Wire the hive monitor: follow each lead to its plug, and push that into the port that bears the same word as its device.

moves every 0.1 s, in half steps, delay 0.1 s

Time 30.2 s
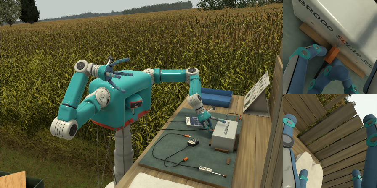C519 R480569513594506468469482407126t500427623i572500623m500572623r428500623e411626495 L608677590550583476575445464067t500598606i517500623m500517579r483500624e588612672

L483500508
L481500507
L483500508
hold
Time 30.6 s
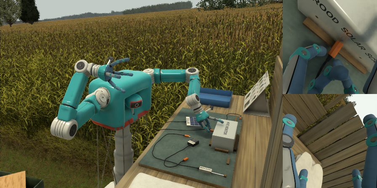C519 R480569513594506468469482407126t500427623i572500623m500572623r428500623e411626495 L604677591550583476575445464067t500598606i517500623m500517579r483500624e588612673

hold
hold
Li492500500r508500500
Li488500498r513500497
Li488500497r513500496
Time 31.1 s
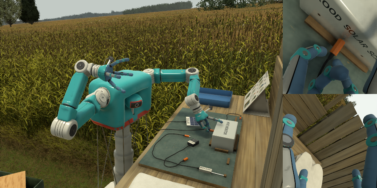C519 R480569513594506468469482407126t500427623i572500623m500572623r428500623e411626495 L604678592550583476575445464067t500598606i514500624m500517579r486500624e588612673

Li490500497
Li490500496r509500496
Li485500493r514500493
Li483500490r516500491
